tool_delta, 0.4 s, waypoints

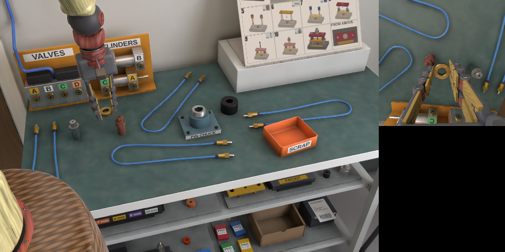R -262 701 931, 0 100 1, -92 1 -39, 34. Camera 1651, -2 64 77, 100 3 0

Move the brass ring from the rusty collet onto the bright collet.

R473587503500500500467
